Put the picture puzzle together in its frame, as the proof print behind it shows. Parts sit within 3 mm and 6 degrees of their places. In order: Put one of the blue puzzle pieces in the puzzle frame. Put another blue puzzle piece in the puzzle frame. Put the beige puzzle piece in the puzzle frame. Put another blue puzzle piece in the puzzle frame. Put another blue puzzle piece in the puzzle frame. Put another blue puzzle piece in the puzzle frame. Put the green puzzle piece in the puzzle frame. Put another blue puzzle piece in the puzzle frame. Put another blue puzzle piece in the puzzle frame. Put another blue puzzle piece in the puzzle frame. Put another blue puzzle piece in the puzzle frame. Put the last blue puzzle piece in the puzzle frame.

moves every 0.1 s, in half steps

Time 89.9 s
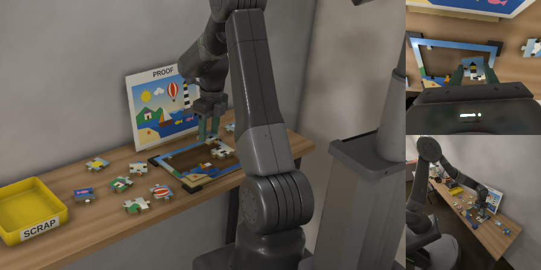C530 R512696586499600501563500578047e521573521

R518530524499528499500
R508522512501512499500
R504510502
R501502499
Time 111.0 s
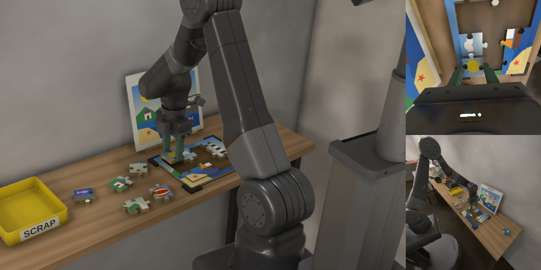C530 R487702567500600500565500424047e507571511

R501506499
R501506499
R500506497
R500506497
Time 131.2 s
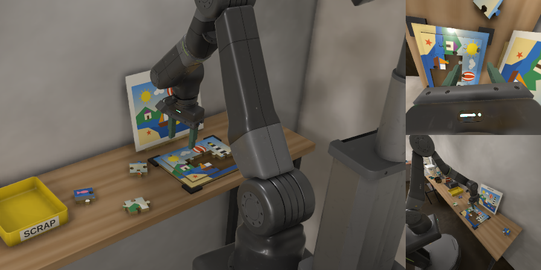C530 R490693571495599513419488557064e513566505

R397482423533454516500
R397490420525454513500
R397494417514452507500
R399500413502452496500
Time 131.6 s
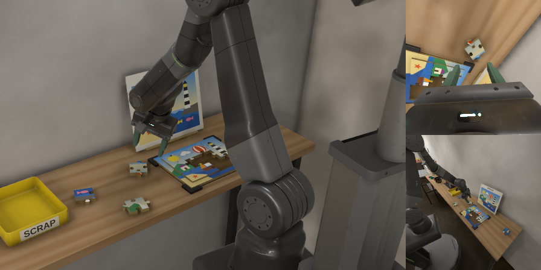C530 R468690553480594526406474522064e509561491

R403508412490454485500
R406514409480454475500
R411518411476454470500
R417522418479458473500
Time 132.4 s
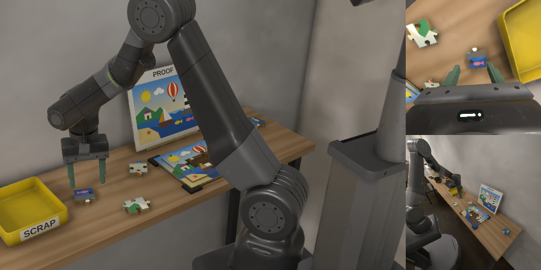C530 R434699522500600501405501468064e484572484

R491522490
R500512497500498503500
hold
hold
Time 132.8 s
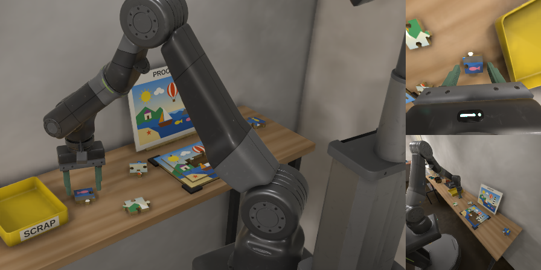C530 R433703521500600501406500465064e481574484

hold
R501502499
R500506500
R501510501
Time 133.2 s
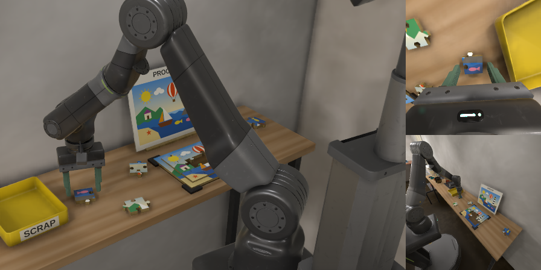C530 R432704521500600501406500465064e481575484

R503510500499498499500
R504508499
R503506500500500500500
R503504500
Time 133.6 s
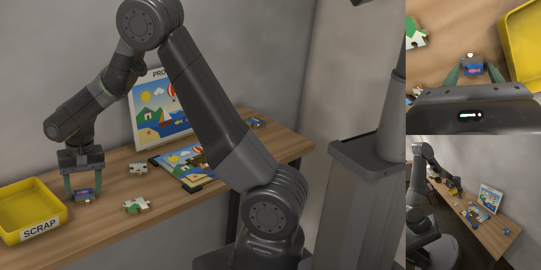C530 R432706521501600500406500465064e479576485

hold
hold
R501498499500500500477
hold
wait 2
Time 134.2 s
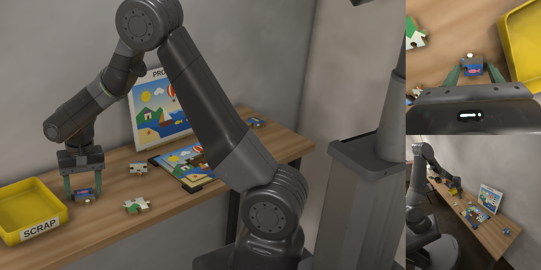C530 R432706521501600500406501465060e479576485

hold
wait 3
R503498500500500500493
R503496500500500500504
R504484499
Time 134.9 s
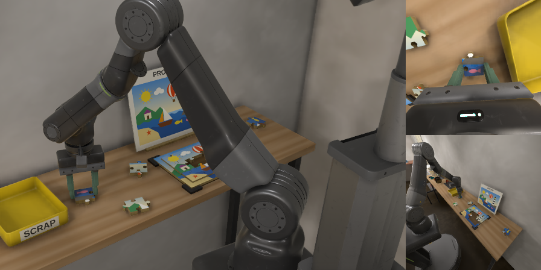C530 R432706521501600500406501465047e479576485

R507470502501504501500
R528456513501522504500
R552448526502542506500
R574452541508560515500
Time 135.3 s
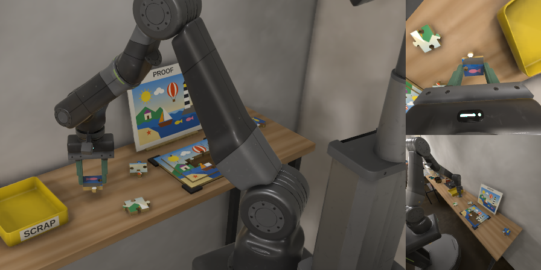C530 R440696525497600502401497486047e487570484

R589462552510574523500
R596470557512580529500
R596476557515580532500
R597482556512580532500
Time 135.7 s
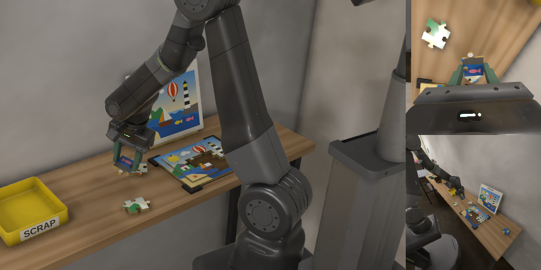C530 R458691536482597516410477536047e505561484

R600486559508582530500
R605490559501584526500
R610494558493586519500
R613498558485586513500
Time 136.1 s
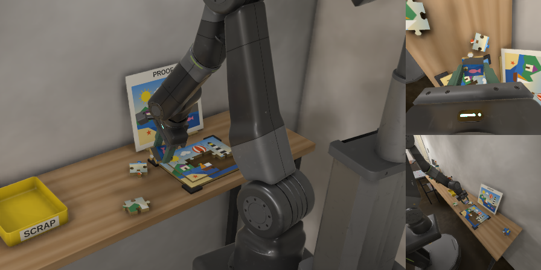C530 R483689550479593530461464585047e517557486

R613502558481584509500
R610506552474584504500
R609510548467582499500
R605514546465580496500
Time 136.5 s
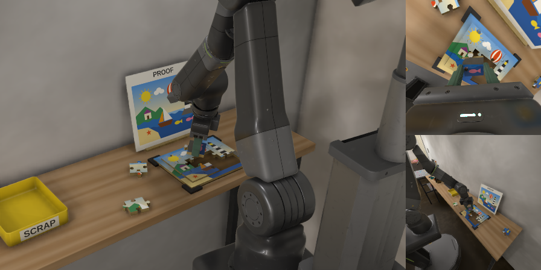C530 R507690561492598519520483596047e523558494

R601518542465578496500
R593522538470572497500
R580526536476564497500
R562530528485552498500
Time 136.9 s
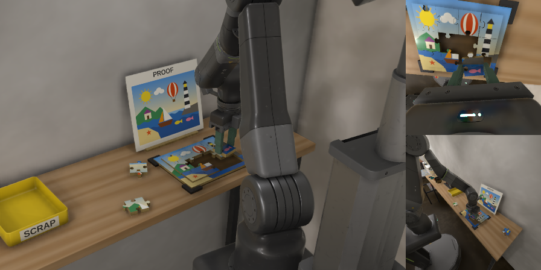C530 R524695568498600502562500578047e528564509

R545532521493538498500
R526528512499522499500
R512522505
R504510499501502499500
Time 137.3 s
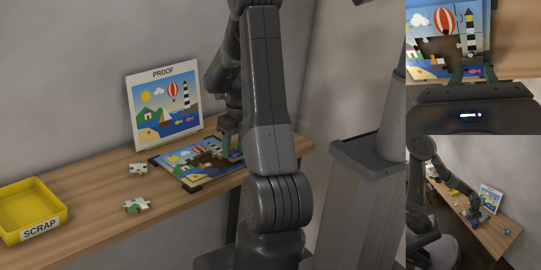C530 R531702572499600499576501565047e529568517

hold
R499498499500500500500
hold
hold
R500498497
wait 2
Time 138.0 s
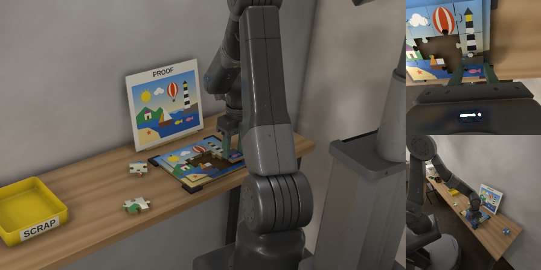C530 R531701572499600499576501565047e529568517

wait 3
R501500499
R501502499
R500504497
R500504497
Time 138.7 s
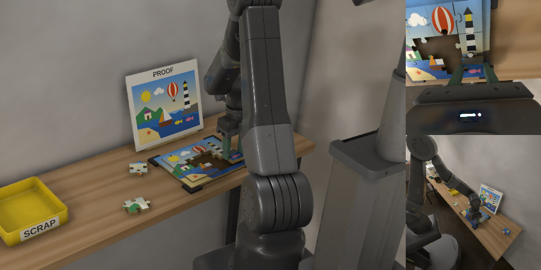C530 R531702572499600499576501565047e529569517

R500506497
R500506497
R500506497
R501506499
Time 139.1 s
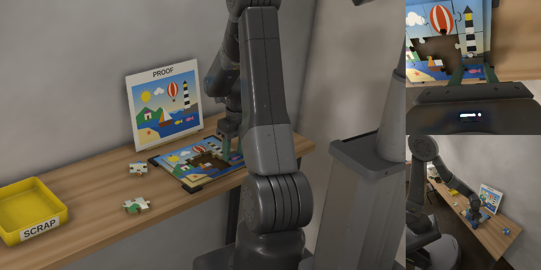C530 R531704571499600499576501565047e529569519

R501508499
R499506499
R499502499
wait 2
R500500497500500500510
R500500497500500500508
hold
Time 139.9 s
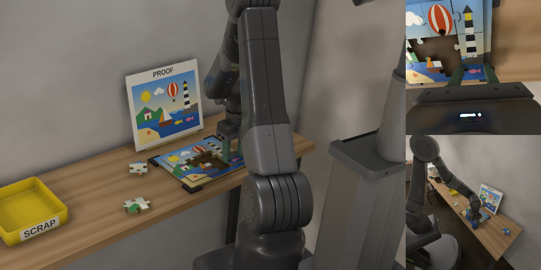C530 R531705572499600499576501565047e528570520

hold
hold
hold
R501498499
hold
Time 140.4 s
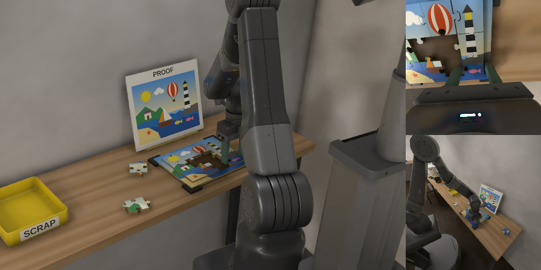C530 R531705572499600499576501565055e528570520

hold
hold
R499484499
R503470503501500501509
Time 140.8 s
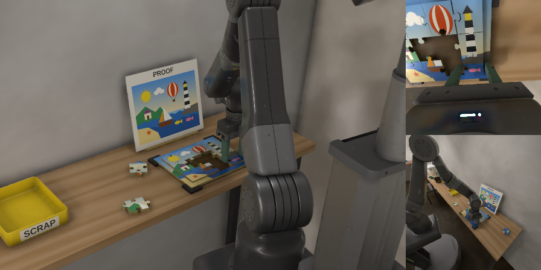C530 R531703572499600499576501565055e529570519

R510460523503498500500
R518458551504496499500
R526464575510494499500
R531474590516494500500
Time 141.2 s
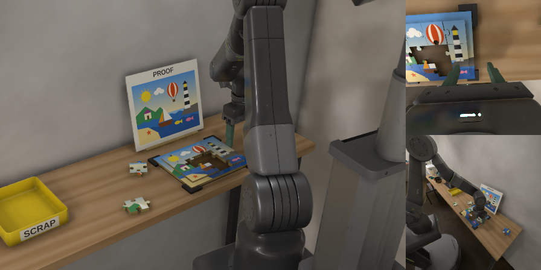C530 R535695584499600505574497567064e532569518

R534482596517496501500
R534488596516496500500
R535494594510494499500
R534500593503494497500
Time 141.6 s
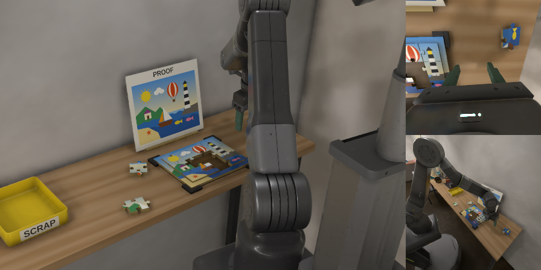C530 R543694606499599513571492570064e535574526

R534506590493494498500
R533508586486494499500
R532514581486494499500
R528518574487496498500
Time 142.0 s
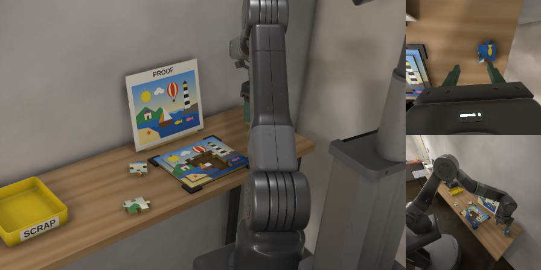C530 R550696625500600503568498573064e539588542

R522524558492496499500
R516526542
R510522523500498500500
R502516509
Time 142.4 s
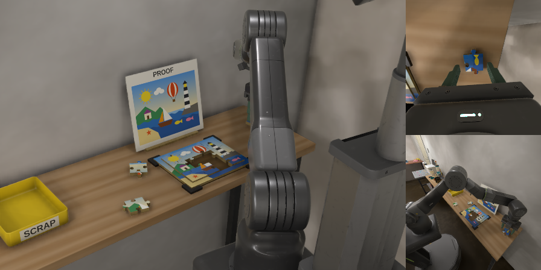C530 R553702633500600500567501574064e540601551

R499510501
hold
hold
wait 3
R500496497
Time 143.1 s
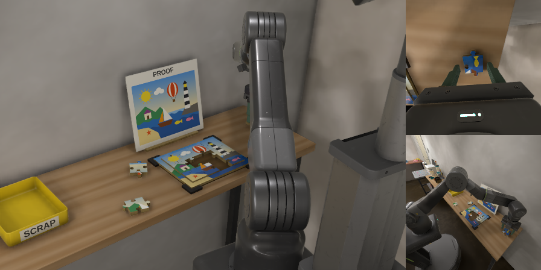C530 R553703633500600500567500574064e540602551

hold
hold
R497498497
hold
hold
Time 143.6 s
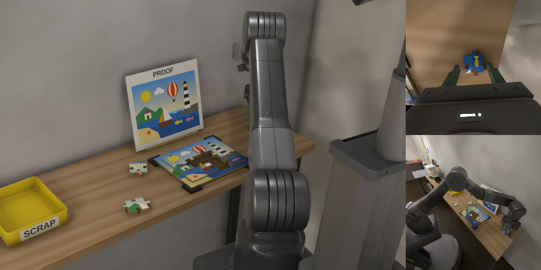C530 R553703633500600500567500574064e540602551

R500502497
R500506497
R500508497
R500508497
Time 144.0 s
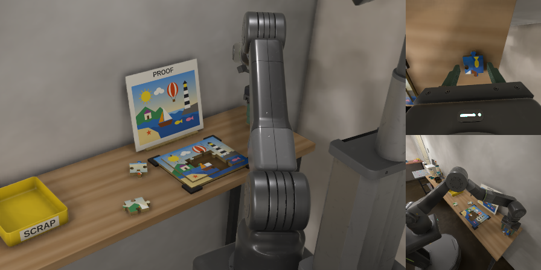C530 R553704633500600500567500574064e540602552

R500508497
R500506497
R499504499
R499502499
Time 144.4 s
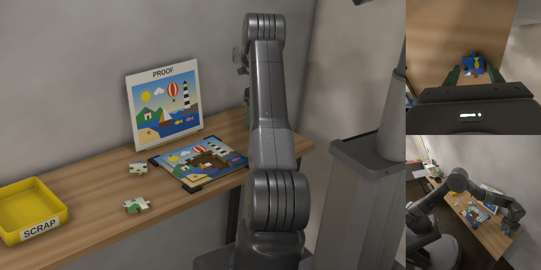C530 R553706633500600500567500574064e540603552

hold
R500498497500500500477
hold
hold
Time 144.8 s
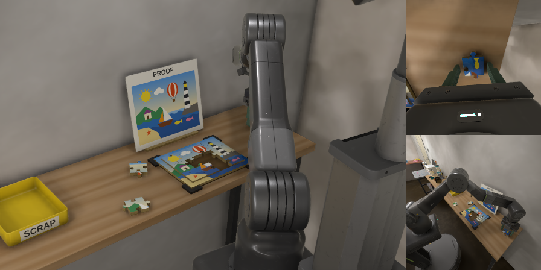C530 R553706633500600500567500574054e540603552

hold
hold
hold
R499498499500500500493
R499498499500500500504
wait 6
R499484496
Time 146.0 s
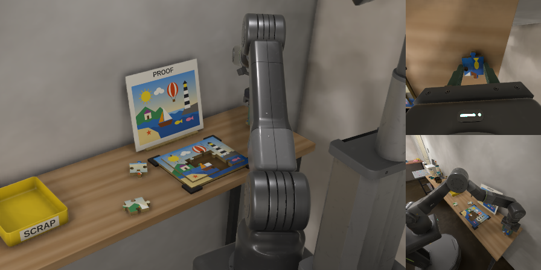C530 R553706633500600500567500574047e540603552

R498468491501504499500
R486456469504520499500
R474452446507538502500
R462454421517556504500
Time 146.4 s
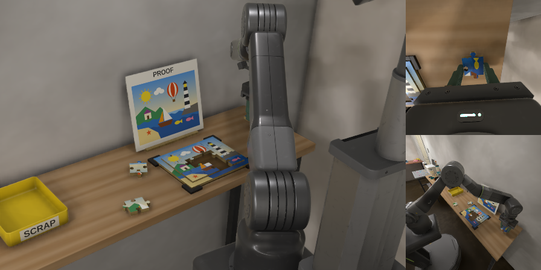C530 R551700629500600502574499567047e539593545

R455464404524570506500
R449474393526576512500
R449484393522576516500
R450492389507578517500
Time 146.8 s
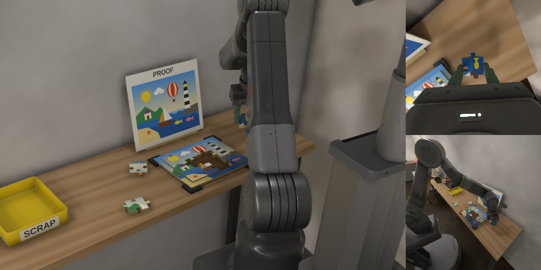C530 R540692606499598522599498514047e534573525

R449498385495578518500
R449504382482578516500
R449508382472576511500
R456514392471568507500
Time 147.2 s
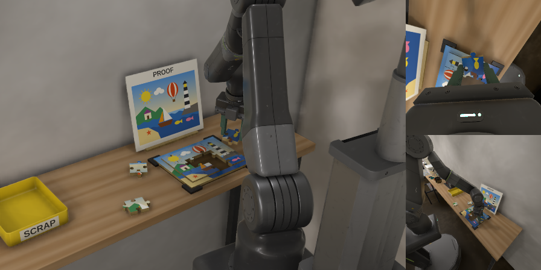C530 R529693581499599512590507457047e530566513

R462518408477560504500
R471524427486548502500
R478528448492534499500
R488526468497520500500
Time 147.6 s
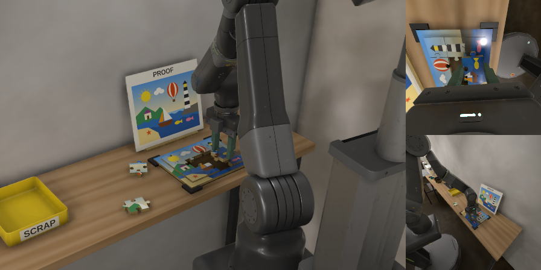C530 R522697566499600502570502429047e525565510

R494520487499510501500
R500510494
hold
hold
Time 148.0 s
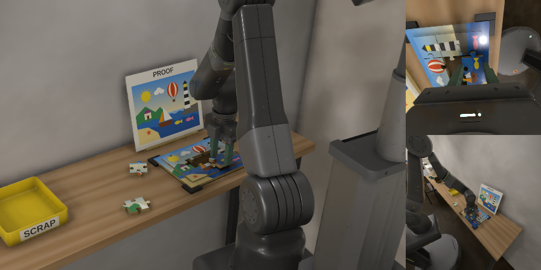C530 R521701563499600500565501424047e524566511

hold
hold
R499500499
R500500500
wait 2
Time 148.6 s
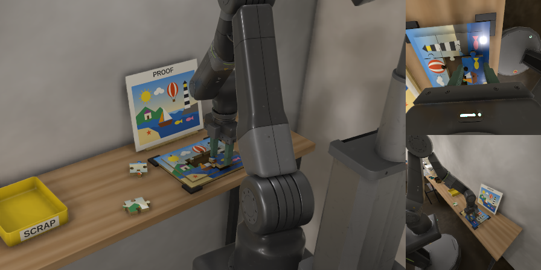C530 R521701563499600500565501424047e524566511

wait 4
R500500497
R500502497501500499500
R500504497
R500504497
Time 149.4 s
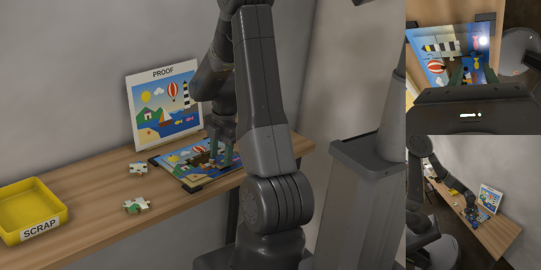C530 R521702563500600501565501424047e524566512

R500506497
R499508499
R500508500
R501506499
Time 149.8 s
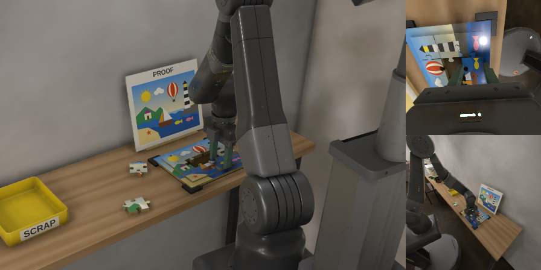C530 R521704563500600501565501424047e523567513

R500506497500502500500
R500506497
hold
R501500499
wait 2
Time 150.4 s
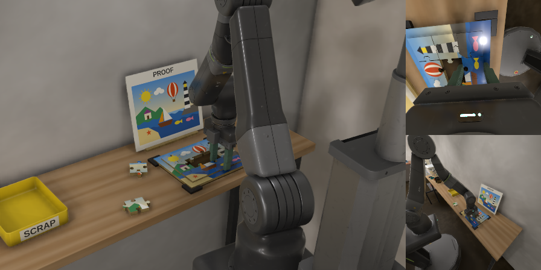C530 R521705563500600501564501423047e523568514

R500500497500500500510
R500500497500500500508
hold
hold
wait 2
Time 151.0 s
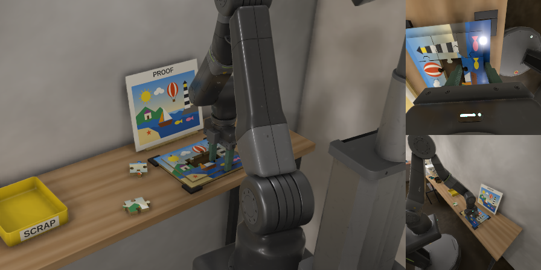C530 R521705563500600500564500423055e523568514

hold
hold
R499482499
R495466494500500500509
R475456474504502502500
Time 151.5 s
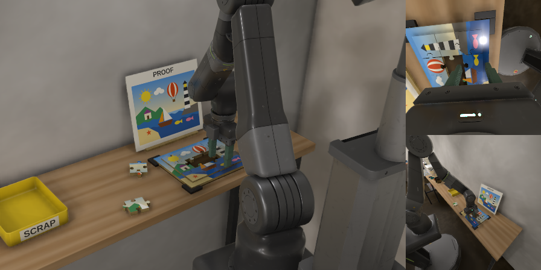C530 R520701562500600501564501423055e524566511

R452454454507506502500
R433462439510508505500
R424474431512508508500
R420484427514508509500
